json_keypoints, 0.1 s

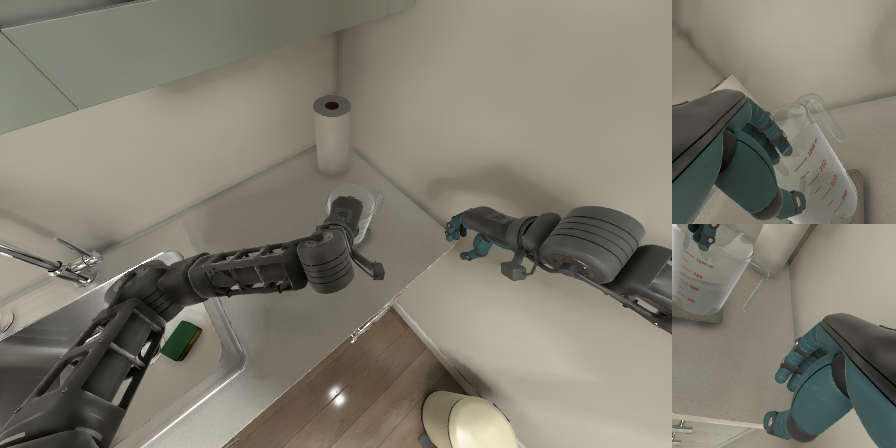R 490 -225 1076, 0 0 -100, 91 42 0, 30, tips 15 24 124, 21 69 125, 4 69 125, -13 70 122. L 522 14 1058, 33 -2 -94, -94 9 -33, 38, tips 15 -20 125, 22 -73 125, 4 -73 126, -12 -74 122. Base. Head 8 58. Camera 228 10 1526, 52 7 -85, 14 -99 0
{"right": {"points": [489.5, -224.7, 1195.6, 467.2, -235.3, 1075.5, 512.7, -214.0, 1075.7], "thumb": [15.2, 24.0, 124.2], "index": [20.9, 69.3, 125.0], "middle": [4.1, 69.2, 125.5], "ring": [-12.8, 69.6, 121.8]}, "left": {"points": [482.0, 16.8, 1170.7, 495.0, 17.0, 1047.9, 549.2, 11.9, 1067.3], "thumb": [14.8, -20.2, 124.6], "index": [21.5, -73.2, 125.3], "middle": [4.4, -72.9, 125.6], "ring": [-12.3, -73.8, 121.7]}, "base": [0.0, 0.0, 0.000], "head": [0.139, 1.012]}

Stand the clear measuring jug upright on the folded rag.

{"right": {"points": [489.6, -224.7, 1195.7, 467.2, -235.5, 1075.6, 513.1, -214.0, 1075.8], "thumb": [15.3, 23.9, 124.1], "index": [20.9, 69.9, 125.1], "middle": [4.1, 69.5, 125.2], "ring": [-12.8, 69.0, 121.7]}, "left": {"points": [481.9, 16.8, 1193.7, 494.9, 17.0, 1070.9, 549.3, 11.8, 1090.4], "thumb": [14.7, -20.4, 124.6], "index": [21.4, -73.5, 124.9], "middle": [4.4, -73.1, 125.6], "ring": [-12.3, -74.0, 121.7]}, "base": [-0.1, 0.0, 0.000]}
